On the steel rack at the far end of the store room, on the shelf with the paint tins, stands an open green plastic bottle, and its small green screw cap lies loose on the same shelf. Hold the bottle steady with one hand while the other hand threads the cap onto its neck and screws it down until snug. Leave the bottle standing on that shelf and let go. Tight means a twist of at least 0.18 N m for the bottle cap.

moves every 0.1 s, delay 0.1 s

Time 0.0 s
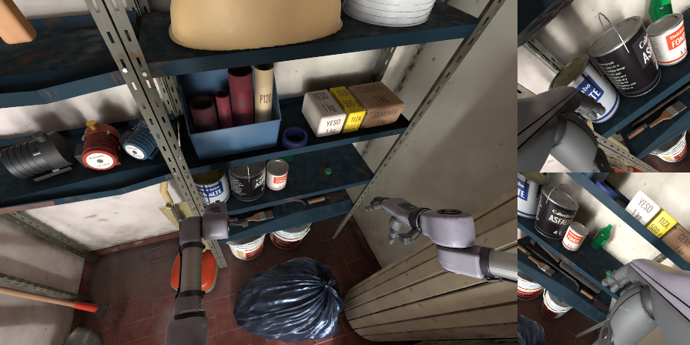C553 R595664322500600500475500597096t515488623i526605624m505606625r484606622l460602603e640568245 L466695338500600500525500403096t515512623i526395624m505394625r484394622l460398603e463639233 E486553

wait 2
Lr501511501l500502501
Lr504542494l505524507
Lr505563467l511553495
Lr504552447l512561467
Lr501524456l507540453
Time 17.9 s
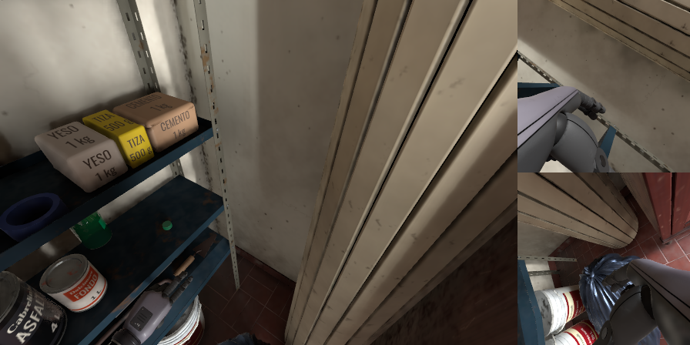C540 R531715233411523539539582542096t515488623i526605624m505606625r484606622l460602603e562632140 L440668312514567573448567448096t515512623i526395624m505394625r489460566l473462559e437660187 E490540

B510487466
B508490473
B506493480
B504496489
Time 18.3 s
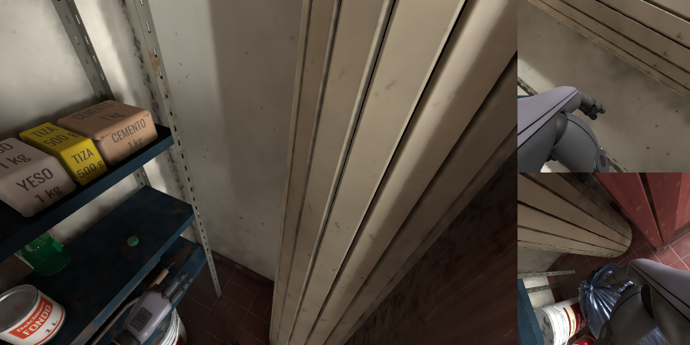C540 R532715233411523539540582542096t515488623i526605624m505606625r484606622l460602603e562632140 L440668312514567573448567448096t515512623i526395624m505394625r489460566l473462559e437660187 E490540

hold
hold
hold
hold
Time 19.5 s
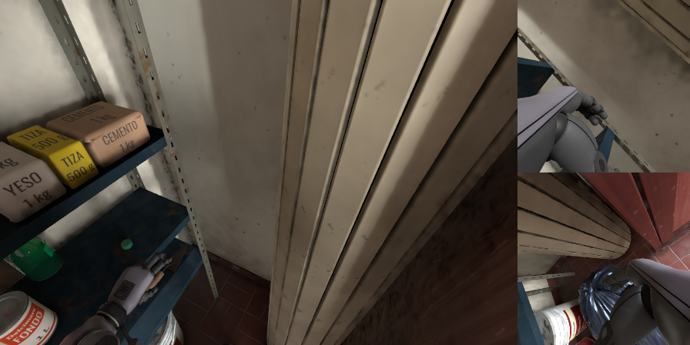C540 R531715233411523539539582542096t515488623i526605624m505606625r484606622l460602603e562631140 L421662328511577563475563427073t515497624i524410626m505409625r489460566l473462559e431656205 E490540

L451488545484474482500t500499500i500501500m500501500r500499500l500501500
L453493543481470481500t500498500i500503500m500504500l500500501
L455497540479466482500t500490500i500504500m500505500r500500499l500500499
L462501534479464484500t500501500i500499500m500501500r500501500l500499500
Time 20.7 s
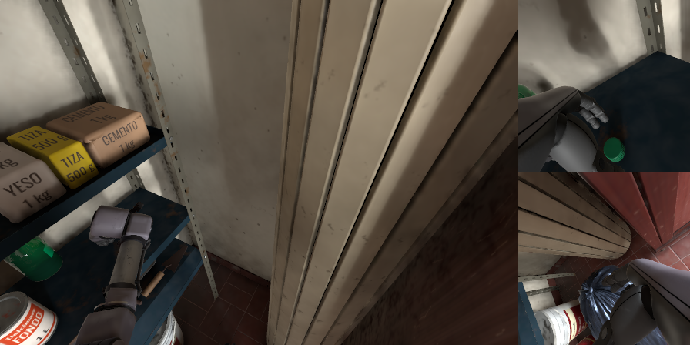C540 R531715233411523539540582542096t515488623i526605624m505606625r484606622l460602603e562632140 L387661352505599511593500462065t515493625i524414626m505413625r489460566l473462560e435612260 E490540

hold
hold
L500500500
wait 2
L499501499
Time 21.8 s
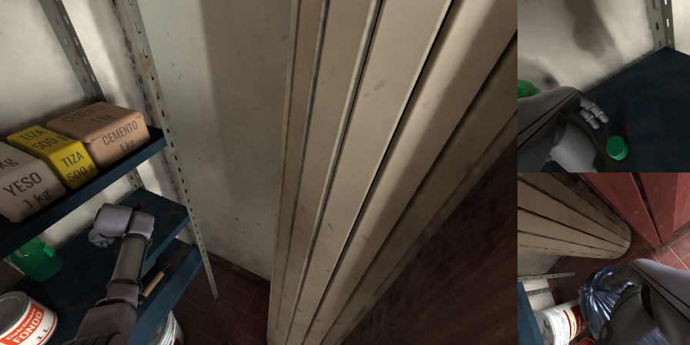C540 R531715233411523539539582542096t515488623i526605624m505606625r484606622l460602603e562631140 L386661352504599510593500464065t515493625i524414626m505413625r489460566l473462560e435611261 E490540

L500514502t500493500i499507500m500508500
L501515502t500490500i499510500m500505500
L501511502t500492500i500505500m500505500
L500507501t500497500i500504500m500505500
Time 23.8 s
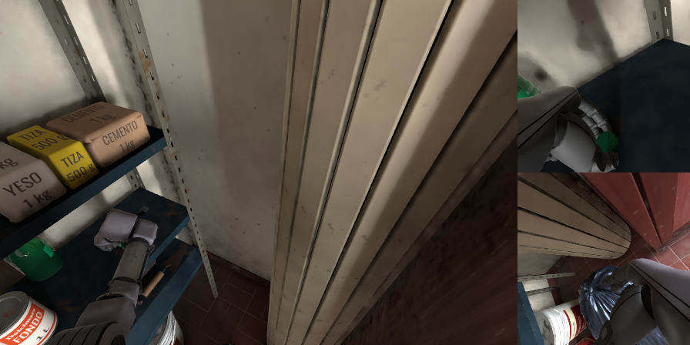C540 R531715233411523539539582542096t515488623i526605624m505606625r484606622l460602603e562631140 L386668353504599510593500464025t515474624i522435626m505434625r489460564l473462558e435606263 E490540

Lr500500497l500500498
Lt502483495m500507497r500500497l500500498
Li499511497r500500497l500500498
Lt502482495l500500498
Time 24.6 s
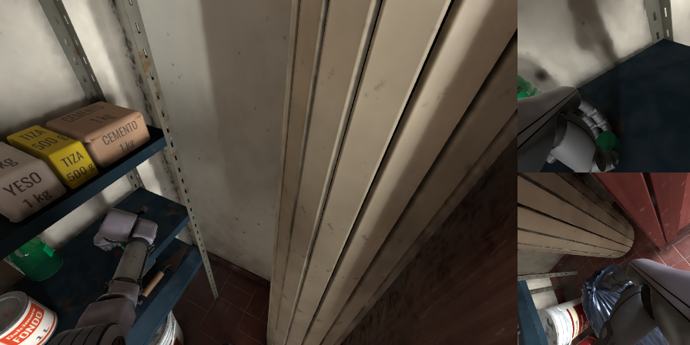C540 R528714237409519537536582545096t515488623i526605624m505606625r484606622l460602603e561634142 L387667353504599510593500464024t515474624i522435626m505435625r488459557l473461553e435606263 E490540

R466494539513493509500 L503489497500498499500t502481495
R460494545515492510500 L509491490501495496500r500499499l500499499
R458495546516491510500 L516493481501493493500t502480494m500508497r500499499
R457496546517491510500 L521492474503492491500t502478493i499513496m500509497
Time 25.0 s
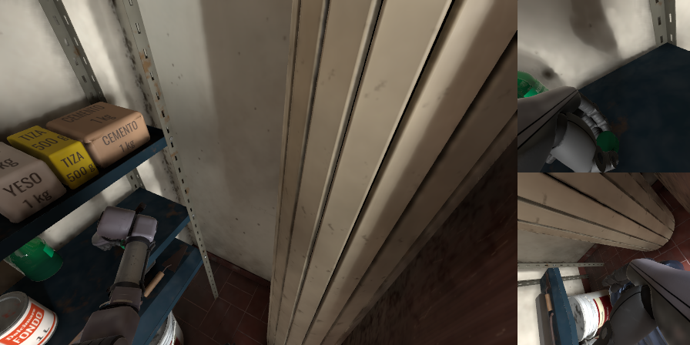C540 R511711254404499529519574565096t515488623i526605624m505606625r484606622l460602603e558646157 L390663349509599512595495470024t515474624i522435626m505435625r488458556l472460551e437617258 E490540

R458497544517492509500 L524490468505492489500
R462499540516494508500 L526488462506492487500
R470500531513496506500 L528487457508492486500
R480499521509497504500 L530486454510493485500
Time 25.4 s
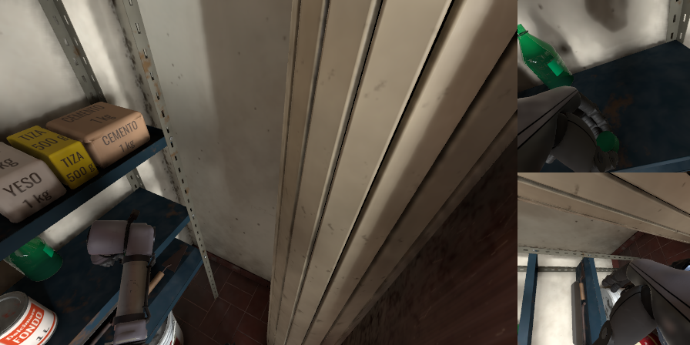C540 R495709271403481518504558582096t515488623i526605624m505606625r484606622l460602603e555656178 L402657334523594524596481480024t515474624i522435626m505435625r488457556l472460551e442635245 E490540

R489500511505498502500 L532485449511493484500
R496501504 L532484447512493483500
L530484449512494483500
L528485453511495484500
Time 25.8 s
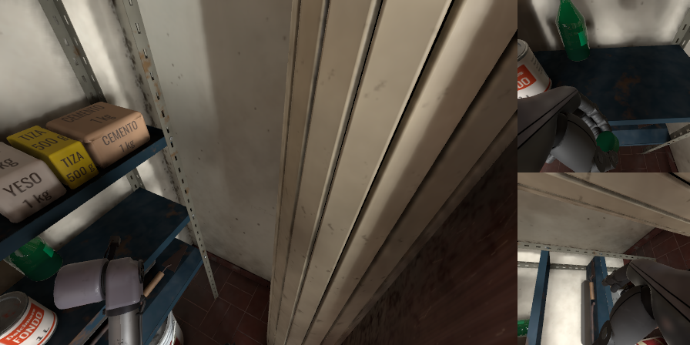C540 R492709274404478515501554584096t515488623i526605624m505606625r484606622l460602603e554657183 L416650313540581544592463485024t515474624i522435626m505435625r488457556l472460551e448649227 E490540

L523488462509496487500
L515492474506498491500
L508495487503499495500
L503498496
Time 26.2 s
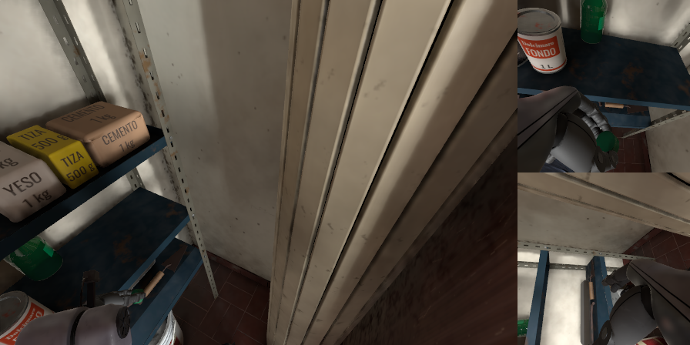C540 R492709274404478515501554584096t515488623i526605624m505606625r484606622l460602603e554657183 L423646301548570553587453484024t515474624i522435626m505435625r488457556l472460551e452654217 E490540

hold
L500500500
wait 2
Lt504478494
B500500504
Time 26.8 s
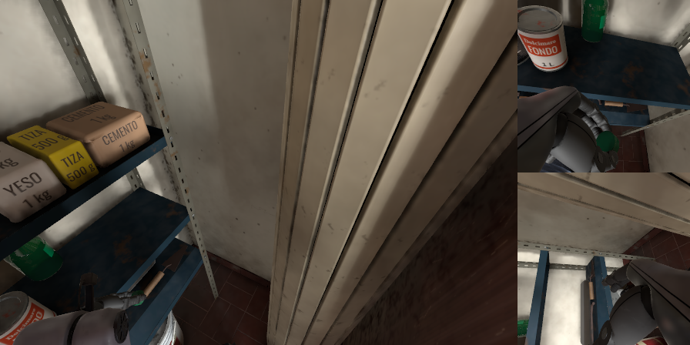C540 R492709274404479515501554584096t515488623i526605624m505606625r484606622l460602603e554657183 L424645301548570553586452484024t515474624i522435626m505435625r488457556l472460551e451654217 E490540

B499500510
B499499517
B499499523
B499499530
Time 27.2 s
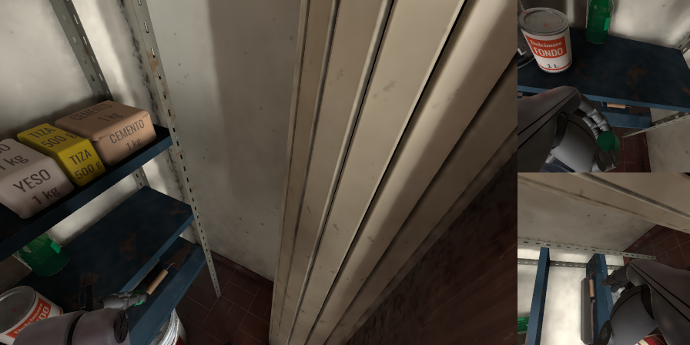C540 R492709274404478515501554584096t515488623i526605624m505606625r484606622l460602603e554657183 L424645301548570553586452484024t516474625i522435626m505435625r488457556l472460551e451654216 E490540

B498499537
B498498543
B497498549
B497497555
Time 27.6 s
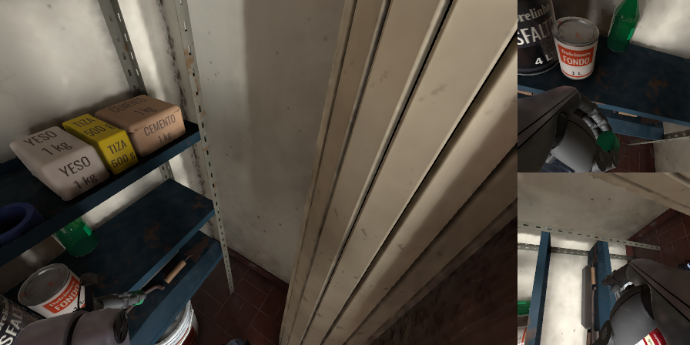C540 R492709274404478515501554584096t515488623i526605624m505606625r484606622l460602603e554657183 L424645301548570553586452484024t516474625i522435626m505435625r488457556l472460551e451654215 E490540

Lt501478493m500508497 B497497561
B497497566
B497497569
B496497574
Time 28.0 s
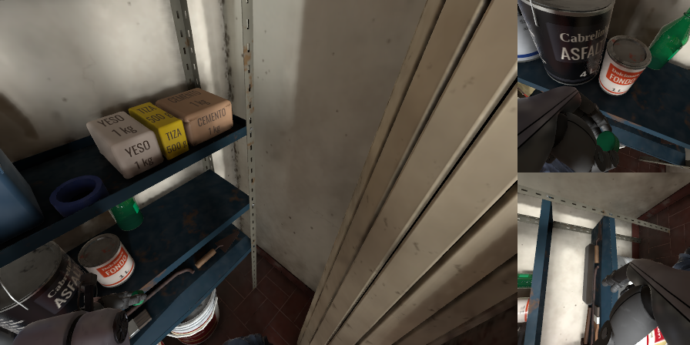C540 R492709274404478515501554584096t515488623i526605624m505606625r484606622l460602603e554657184 L424645301548569553586452484024t515474624i522435626m505435625r488457556l472460551e451654215 E490540

B496497576
B496497579
B496496582
B496496583
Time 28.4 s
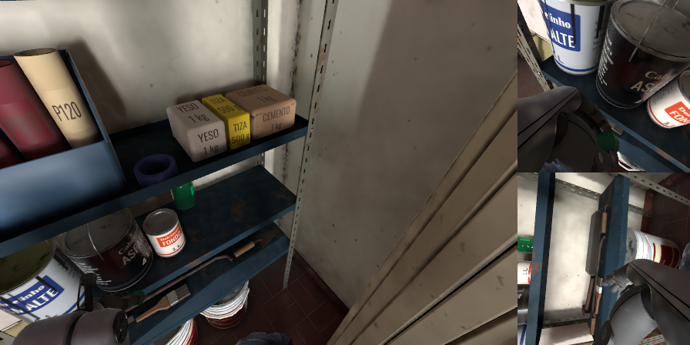C540 R492709274404478515501554584096t515488623i526605624m505606625r484606622l460602603e554657184 L424645301549569553586452484024t515474624i522435626m505435625r488457556l472460551e450654215 E490540

B496496584
B496496586
B496497585
B496497586
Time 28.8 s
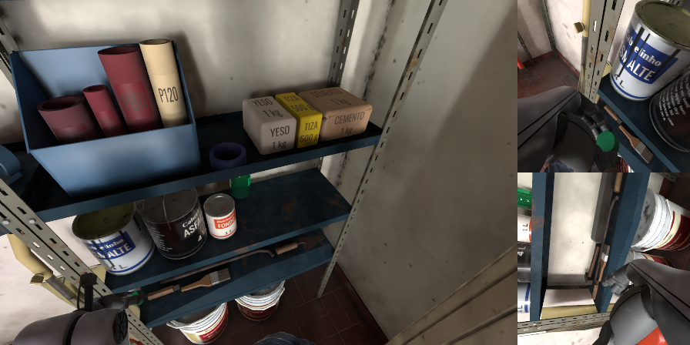C540 R492709274404478515501554584096t515488623i526605624m505606625r484606622l460602603e554657184 L424645301549569553586452484024t515474624i522435626m505435625r488457556l472460551e450654215 E490540

B496496585
B496496581
B496496579
B496497577
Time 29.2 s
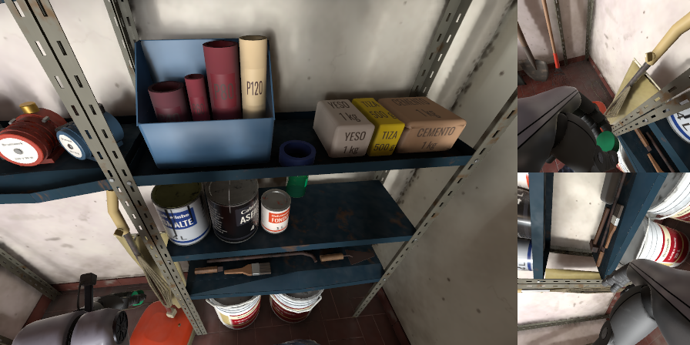C540 R492709274404478515501554584096t515488623i526605624m505606625r484606622l460602603e554657184 L424646301549569553586452484024t515474624i522435626m505435625r488457556l472460551e450654215 E490540

B496497574
B497497568
B497497565
B497497561
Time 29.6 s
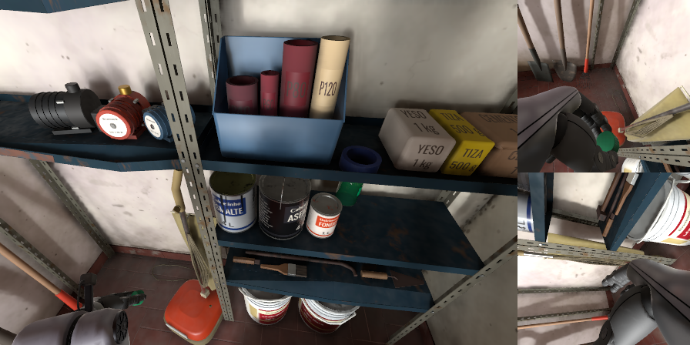C540 R492709274404478515501554584096t515488623i526605624m505606625r484606622l460602603e554657184 L424645301549569553586452484024t515474624i522435626m505435625r488457556l472460551e451654215 E490540

B497498556
B498498550
B498498543
B498498537
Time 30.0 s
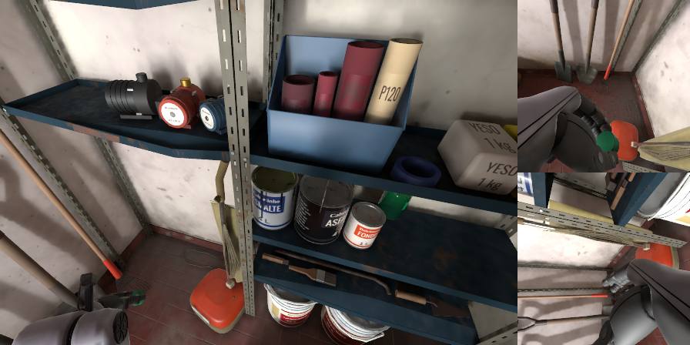C540 R492709274404478515501554584096t515488623i526605624m505606625r484606622l460602603e554657183 L424645301548569553586452484024t515474624i522435626m505435625r488457556l472460551e451654216 E490540

B498499531
B499499524
B499500517
B499500510
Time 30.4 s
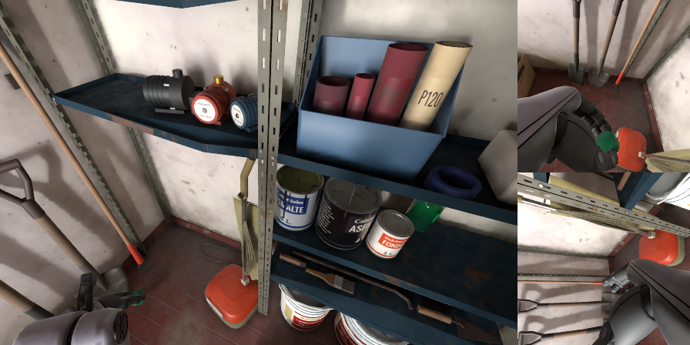C540 R492709274404478515501554584096t515488623i526605624m505606625r484606622l460602603e554657183 L424645301548570553586452484024t515474624i522435626m505435625r488457556l472460551e451654216 E490540

Lt504478494
hold
hold
hold
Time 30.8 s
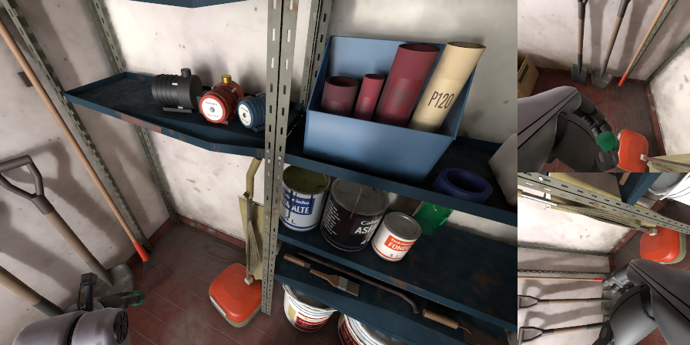C540 R492709274404479515501554584096t515488623i526605624m505606625r484606622l460602603e554657183 L424646301548570553586452484024t516474625i522435626m505435625r488457556l472460551e451654217 E490540

hold
R506497504499500497500
R513492510499499494500 Lt501478493
R525483518498500489500
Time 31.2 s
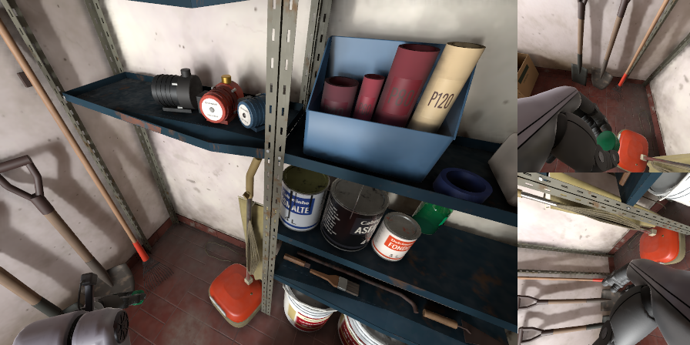C540 R493708275403481515503555584096t515488623i526605624m505606625r484606622l460602603e554657182 L424646301548570553586452484024t516474625i522435626m505435625r488457556l472460551e451654217 E490540

R537474526496502483500
R546466530495505479500
R549463531494509478500
R550461530493513477500
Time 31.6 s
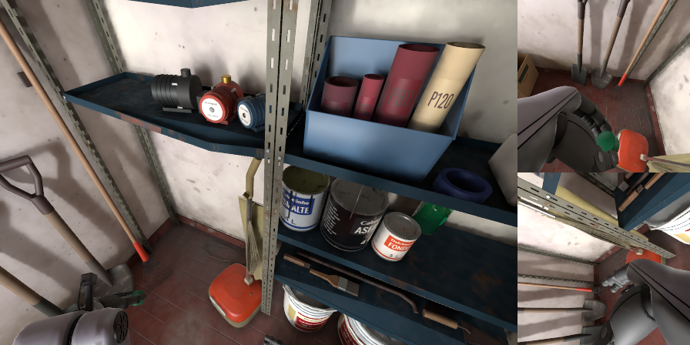C540 R510698286402508519520557580096t515488623i526605624m505606625r484606622l460602603e556656178 L424646301548570553586452484024t515474624i522435626m505435625r488457556l472460551e451654217 E490540

R551458528494517477500
R551458526495521479500
R551459523496524481500
R550460521498525484500
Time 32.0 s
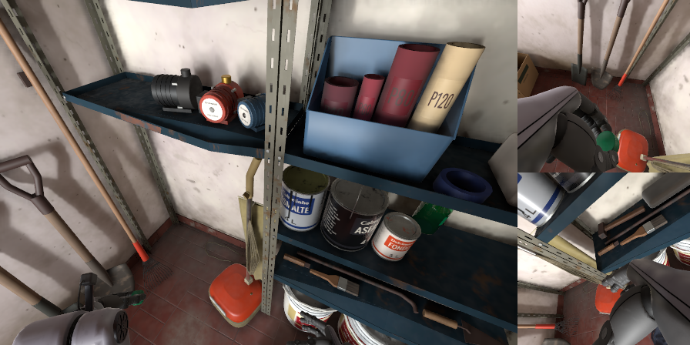C540 R533682298418540540556551565096t515488623i526605624m505606625r484606622l460602603e552657181 L424646301548570553586452484024t515474624i522435626m505435625r488457556l472460551e451654217 E490540

R550459520501527486500
R549459518504528488500
R549458517507529489500
R548459517510527490500
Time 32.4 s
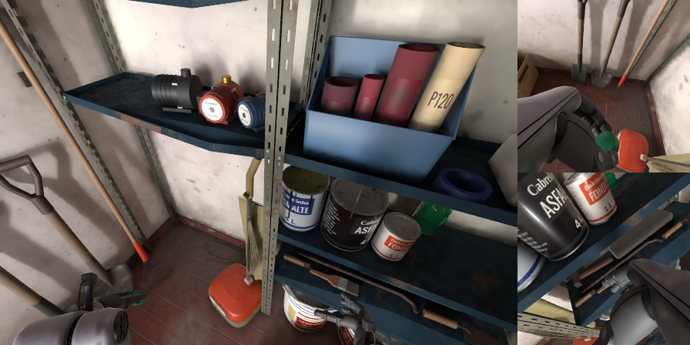C540 R555665307448552568585536537096t515488623i526605624m505606625r484606622l460602603e550658189 L424646301548570553586452484024t515474624i522435626m505435625r488457556l472460551e451654217 E490540

R548458518512525490500
R547460521514521491500
R548463524515518491500
R550466529514515490500
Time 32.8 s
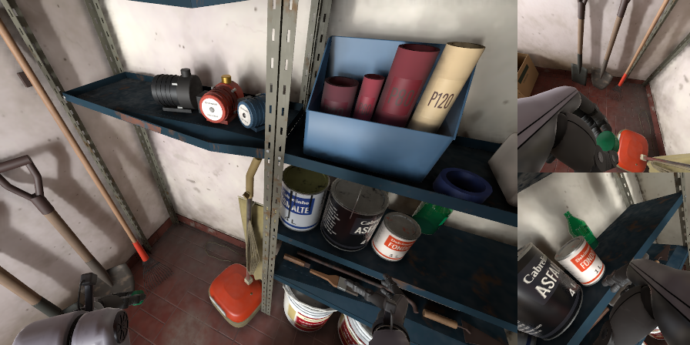C540 R577647316482542589598519511096t515488623i526605624m505606625r484606622l460602603e563660200 L424645301548570553586452484024t515474624i522435626m505435625r488457556l472460551e451654217 E490540

R552470532512512490500
R554476535510509491500
R556483535507506493500
R560488535505503495500
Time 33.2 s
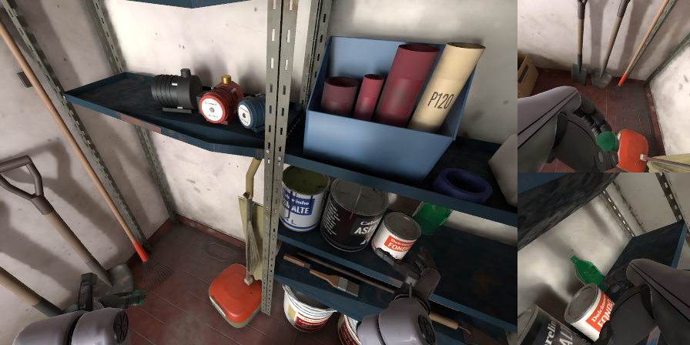C540 R600634330501527596600505498096t515488623i526605624m505606625r484606622l460602603e590654215 L424645301548570553586452484024t515474624i522435626m505435625r488457556l472460551e451654217 E490540

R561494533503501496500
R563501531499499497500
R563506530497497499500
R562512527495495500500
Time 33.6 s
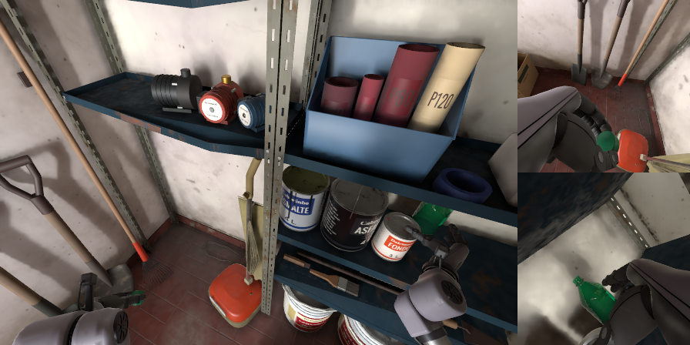C540 R626632345501524597600500499096t515488623i526605624m505606625r484606622l460602603e612640222 L424645301548570553586452484024t515474624i522435626m505435625r488457556l472460551e451654217 E490540

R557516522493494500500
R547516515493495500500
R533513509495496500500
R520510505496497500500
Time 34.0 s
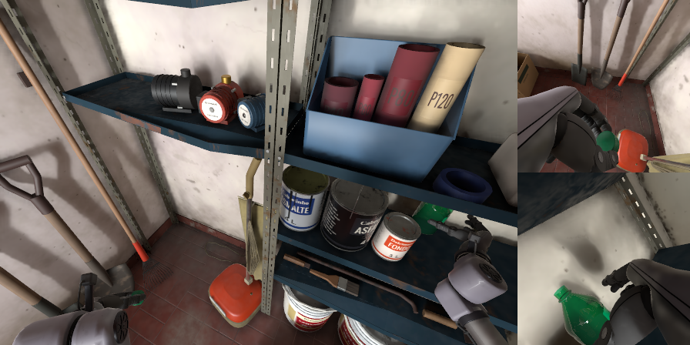C540 R647638353494531595600500507096t515488623i526605624m505606625r484606622l460602603e620632226 L424646301548570553586452484024t515474624i522435626m505435625r488457556l472460551e451654217 E490540

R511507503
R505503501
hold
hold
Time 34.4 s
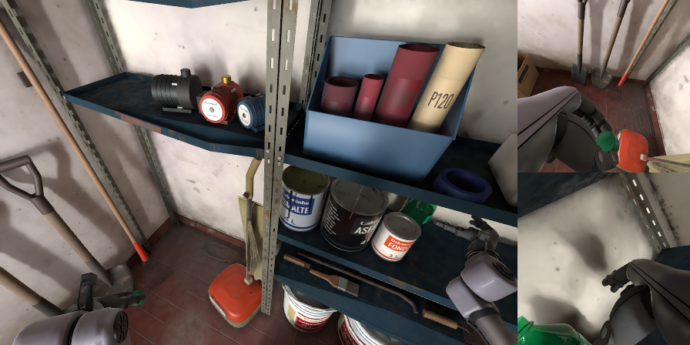C540 R652640354492534594600500509096t515488623i526605624m505606625r484606622l460602603e620631227 L424646301548570553586452484024t515474624i522435626m505435625r488457556l472460551e451654217 E490540

R500500500
R499500501500499500500
R498501503500496500500
R496502506500492500500
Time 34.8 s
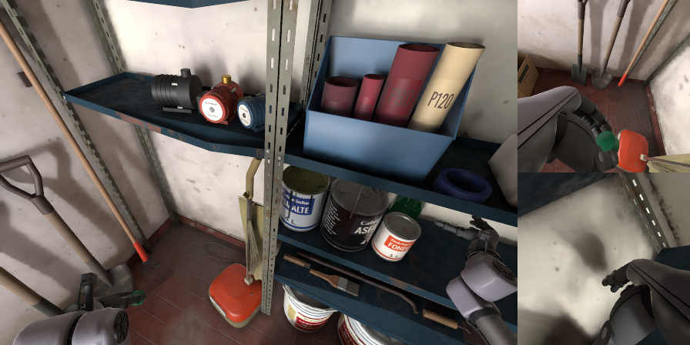C540 R651640355490534594599500510096t515488623i526605624m505606625r484606622l460602603e620631227 L424646301548570553586452484024t515474624i522435626m505435625r488457556l472460551e451654217 E490540

R491503512500486500500
R487503517499480500500
R486503517500479500500
R488502515500481500500
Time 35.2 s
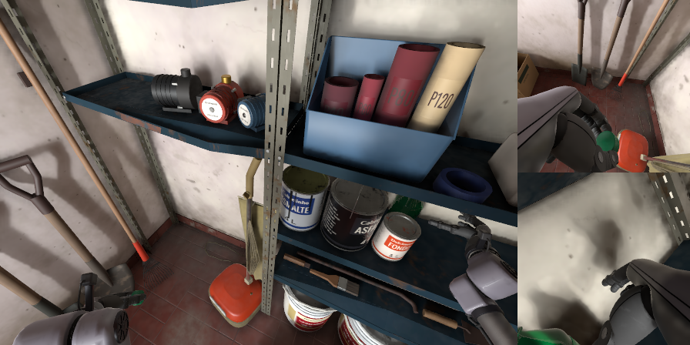C540 R646642360469535589594500533096t515488623i526605624m505606625r484606622l460602603e620630231 L424646301548570553586452484024t515474624i522435626m505435625r488457556l472460551e451654217 E490540

R489503514500483500500
R490502514500485500500
R487505518500489499500
R484508522499494499500
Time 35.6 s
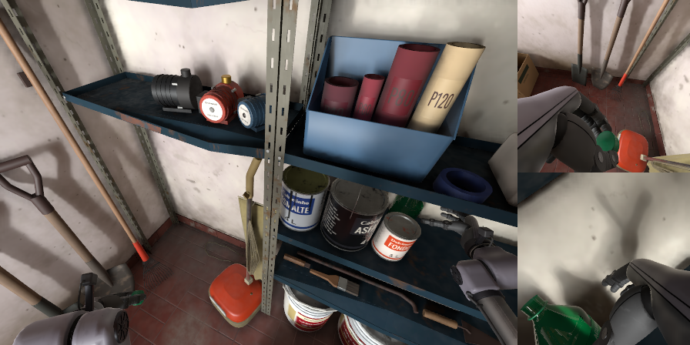C540 R641643366449533579584500554096t515488623i526605624m505606625r484606622l460602603e618628238 L424646301548570553586452484024t515474624i522435626m505435625r488457556l472460551e452654217 E490540

R483510522499497500500
R486508518
R491507514
R493506511
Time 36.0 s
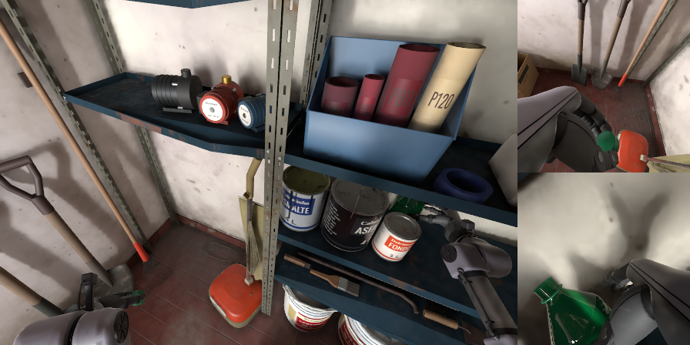C540 R634646374445534577582500558096t515488623i526605624m505606625r484606622l460602603e610629247 L424646301548570553586452485024t515474624i522435626m505435625r488457556l472460551e452654217 E490540

R495504508
R496502505t500501500i500499500m500499500r500499500l500499500
R498501503t500504501i500496501m500495500r500496500l501497502
Rt500504501i500495501r500495500
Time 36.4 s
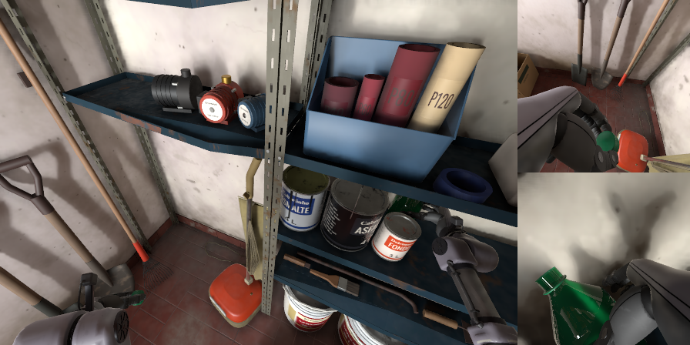C540 R632648378446534577582500558096t515489623i526604625m505606625r484606622l460601604e607629250 L424646301548570553586452484024t515474624i522435626m505435625r488457556l472460551e452654217 E490540

Rt500507501i499493501m500495500r500495500
Rt500507501m500495500r500495500
Rt500506500i500496500m500495500r500495500l500498501
Rt500505500i500497500m500495500r500495500l501498501
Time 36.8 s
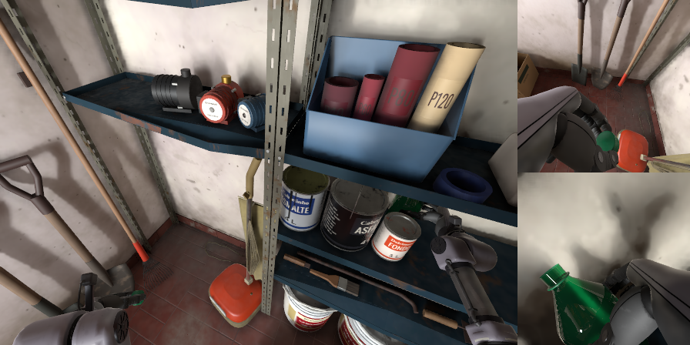C540 R632648378446534577582500558087t515496625i525597626m505599625r485599622l461599605e607629250 L424646301548570553586452484024t515474624i522435626m505435625r488457556l472460551e451654217 E490540

Rt500504500i500497500m500495500r500495500l501497501
Rt500505500i500496500m500495500r500495500l501497501
Rt500501500i500501500m500495500r500495500l500499500
Rm500495500r500495500l500499501
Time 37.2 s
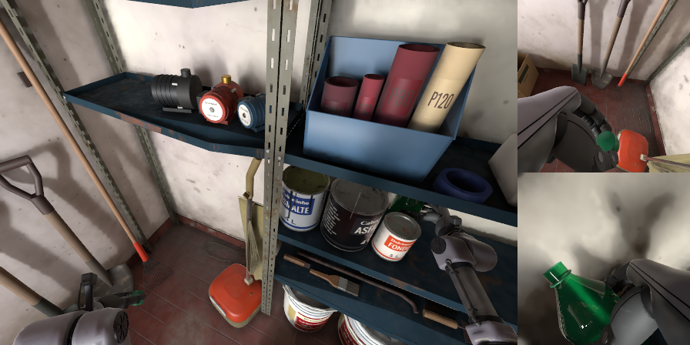C540 R632648378446534577582500558080t515499624i525594626m505593625r485592622l462595606e607629250 L424646301548570553586452484024t515474624i522435626m505435625r488457556l472460551e451654217 E490540

Rt500512501i500495501m500498500l501497502
Rt501527500i499487501m500495500l501493503
Rt502541496i499480500m500491499r500495500
Rm500490499
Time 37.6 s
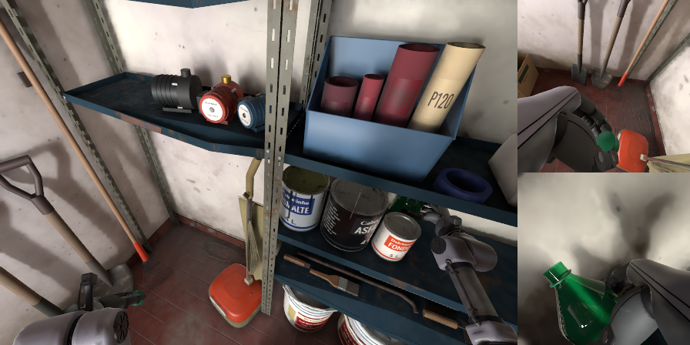C540 R632648378446534577582500558076t515502625i525594626m505593625r485591622l463590609e607629250 L424646301548570553586452484024t515474624i522435626m505435625r488457556l472460551e451654217 E490540

Ri499480500m500489499
Rr500494500
hold
Lt503478493i499514495m500508497
Rt502532497i499483500m500490499r500495500
Rt501513500i500493501m500496500r500498500
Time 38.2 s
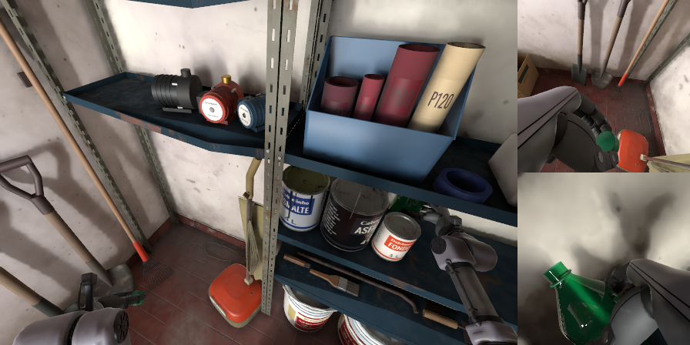C540 R632648378446534577582500558076t515503625i525594626m505593625r485590622l463589609e607629250 L424646301548570553586452484024t515474625i522436625m505435625r488457556l472460551e451654217 E490540

Rt500499500i500501500m500501500r500501500
Rl500501500
Ri500501500m500501500r500501500
Rt500501500i500501500m500501500r500501500l500502499
Rt500499500i500502500m500503500r500503500l499503499
Rt500494500i501506500m500506500r499507500l498507497
Rt500489499m500509500r499509500l498509496
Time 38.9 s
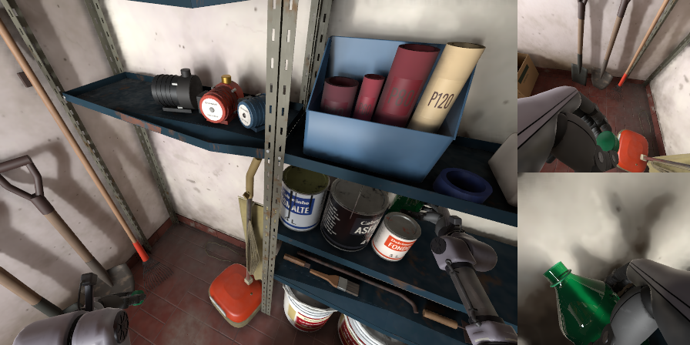C540 R632648378446534577582500558085t514498625i525599626m505597625r485595622l463591609e607629250 L424646301548570553586452484024t515474624i522436625m505435625r488457556l472460551e451654217 E490540

Ri501506499r499508500
Ri500502499r499506500l499506497
Rt501499500l499506497
Rl499506497
